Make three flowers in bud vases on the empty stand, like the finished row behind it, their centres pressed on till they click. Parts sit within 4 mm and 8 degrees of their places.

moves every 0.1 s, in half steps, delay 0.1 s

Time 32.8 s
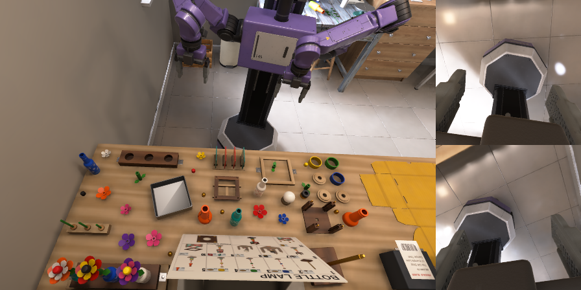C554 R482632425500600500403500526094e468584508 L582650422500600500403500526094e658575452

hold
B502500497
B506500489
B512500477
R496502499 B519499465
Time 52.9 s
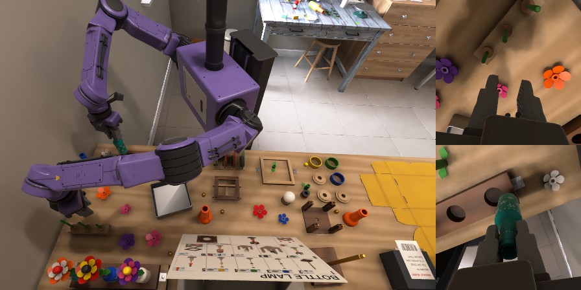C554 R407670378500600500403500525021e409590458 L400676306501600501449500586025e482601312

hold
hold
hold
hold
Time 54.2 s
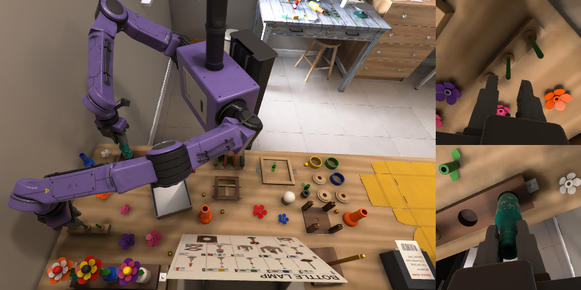C554 R413673374500600500403500525021e409590454 L394681300500600500449500586025e475609315

R500526500 L499548499
R500532500 L500546500
R500532500 L500536500
R500524500 L500526500
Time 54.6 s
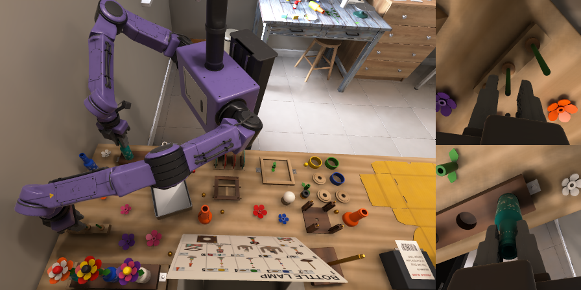C554 R413677374500600500403500525021e409592453 L394688300500600500450500586025e474613315

R501514501
hold
hold
R500502500500500500512 L500500500500500500476
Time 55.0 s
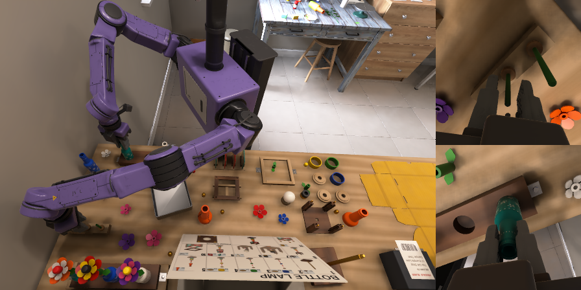C554 R413680375500600500403500525021e408593452 L394691300500600500450500586025e473614315

hold
R500500500
hold
R500496500 L500498500
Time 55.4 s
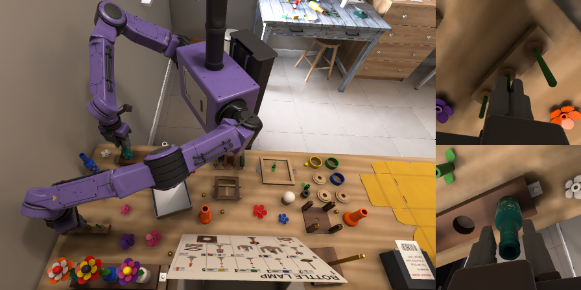C554 R413680375500600500403500525033e408593452 L394691300500600500450500586005e473614315

R500488500 L500488500
R500474500 L500476500
R500456500 L500458500
R497442500500502500500e508482514 L504446504
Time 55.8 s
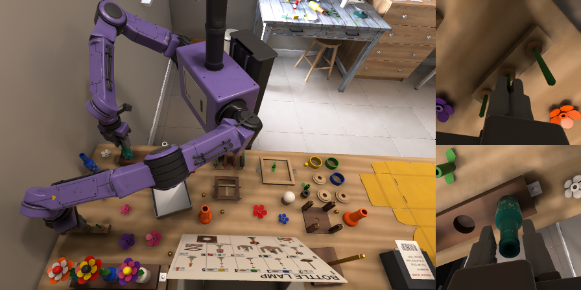C554 R413679374500600500403500525033e409592452 L393690300500600500450500586005e473614315

R486436494497512500500 L519434523
R469440485494522500507 L539428546e547432482
R454452478491534503500 L563432573e567416477
R444468474490540504500 L581438595e580412479
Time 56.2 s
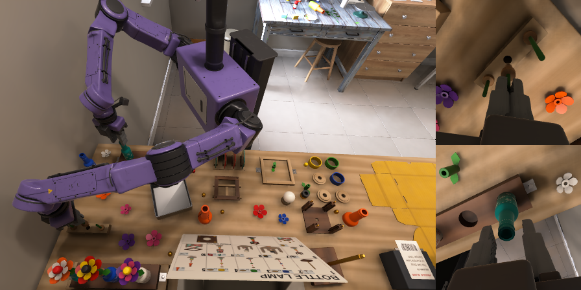C554 R411670374500600499404500530034e410589454 L395681302500600500449500586005e477607315

R438482471489544505500 L593446607e582412484
R435492471489546505500 L600452615e582418493
R433500471490548507500 L602456616e578424500
R433502471490548507500 L601458619e573432507
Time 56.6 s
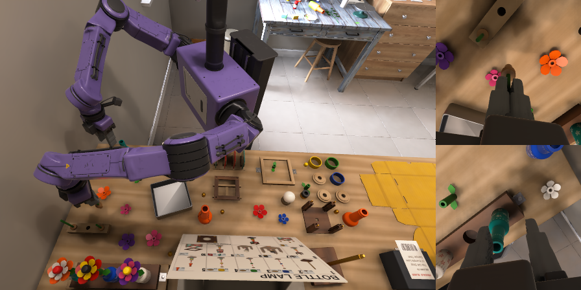C554 R402666370497600494413500549040e411588453 L408672316499600499449500586005e489594312

R431504469490548510500 L602458616e571436512
R433504471490546510500 L602456616e566440517
R433504471490546510500 L602456616e565444521
R434502472491546511500 L602456616e562448524
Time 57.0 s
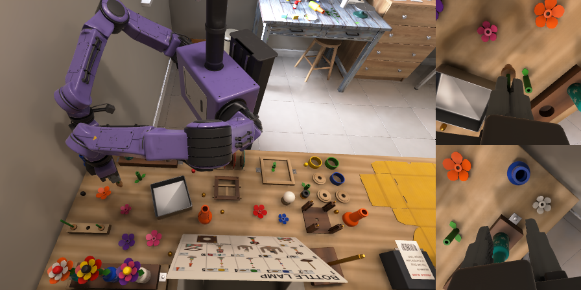C554 R392667365491599491428500570040e412589450 L423666334499600500450500586005e500584313

R440502475493540510500 L600458617e559452529
R452502479494534508500 L600458617e557454533
R468502487 L603458618e555456536
R483500494497512503500 L600460615e549466528
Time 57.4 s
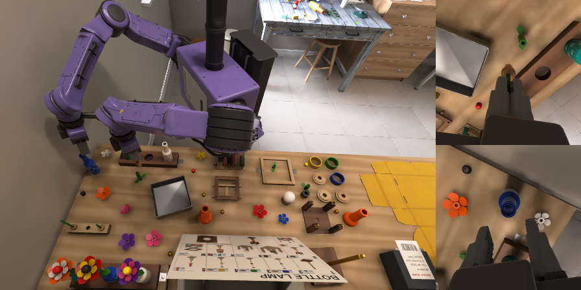C554 R384667362485598490443500582040e413590445 L436660349499600500450500586005e509576317

R493500498 L590466602e534484509
L574474585e517502492
L547482554e506510486
L526490530
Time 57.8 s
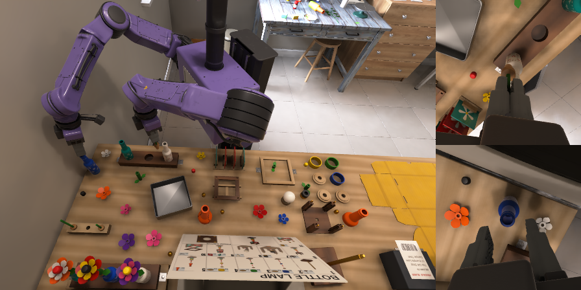C554 R381667361482598490450500586040e413590444 L452654367499600499450500586005e516572320

hold
hold
hold
hold
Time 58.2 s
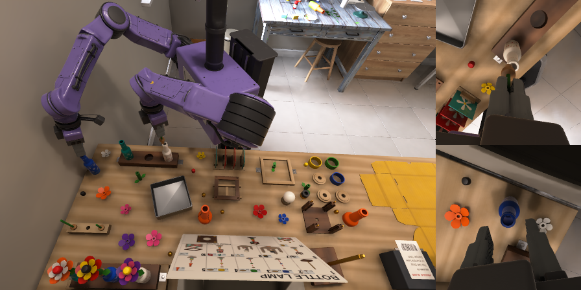C554 R381667360482598490450500586040e413590444 L455653371500600500449500586005e516573318

L501508510
R499502499 L503514520
R494508497 L503520520
R489520494 L501520516
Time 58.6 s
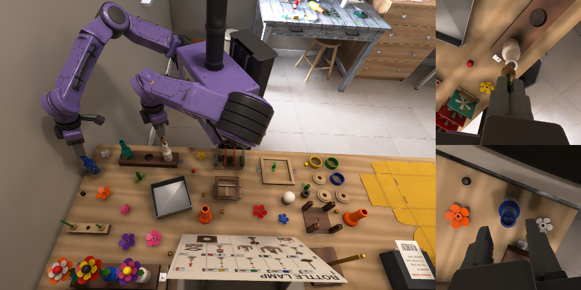C554 R381667360482598490450500586040e413590444 L455654372500600500450500586005e515573319

R487530493 L501518507
R489540491 L501516501
R493544493 L500516500
R497546497 L500518500
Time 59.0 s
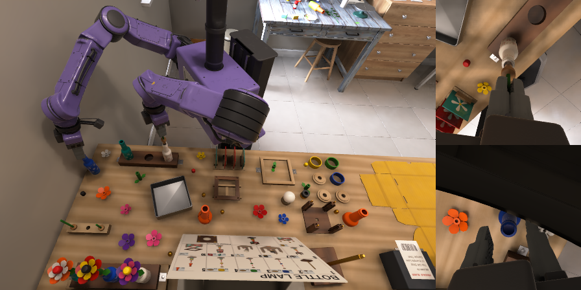C554 R379672359483598490450500586040e413592442 L455656374500600500450500586005e513572320

R497546500 L500524500
R500546500e492520494 L501530501
R500538500e492516494 L500528500
R500526500e494512497 L500524500
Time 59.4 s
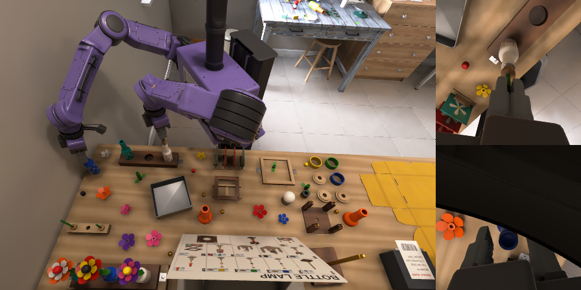C554 R378678359482598490450500586040e412595440 L455659374500600500450500586005e512573320

Re496506499
hold
hold
R501500499500500500476 L500500500500500500515
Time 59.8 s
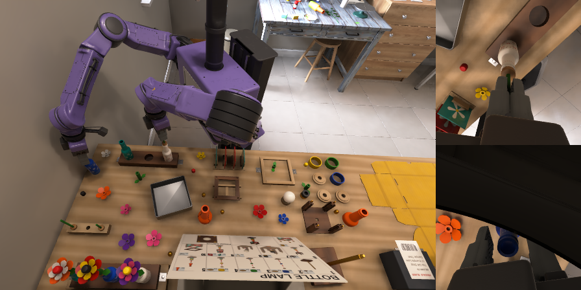C554 R378681359482598490450500586040e411597440 L455662374500600500450500586005e510573320

hold
hold
L500500500
R500498500 L500498500
R500486500499500501494 L500488500
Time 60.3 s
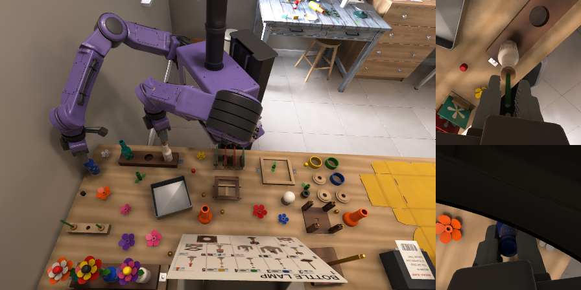C554 R378681359482598490450500586021e411597439 L455662374500600500450500586020e510573320

R503468503 L500476500e511502495
R518442510 L501458501e518498496
R538420519 L499446496e524498496
R558400528 L485442476e526502489
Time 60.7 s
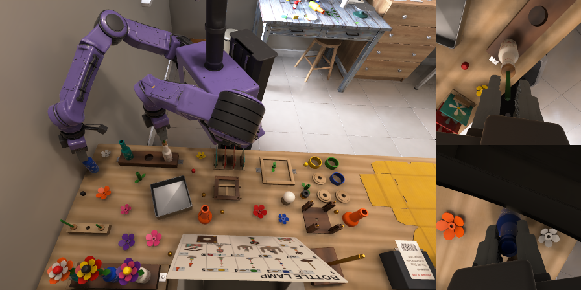C554 R379677360482598489450500586021e411595441 L455659373500600500450500586020e511573320

R572388536 L467450449500500500504e517510480
R579382538501500499500 L447478420e503524469
R581380541 L435508399e488534462
R584380541 L428536389e477542459
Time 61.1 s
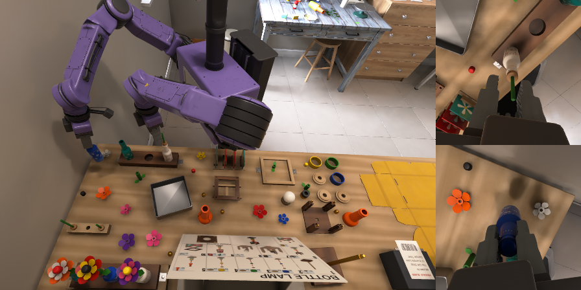C554 R388662364481598489450500586021e416584448 L451652368500600500450500586024e515574317

R587384544 L425548383e471546459
R600400551 L425556383e467548463
R612426555 L425558383e467548466
R621468561 L425558383e462550470
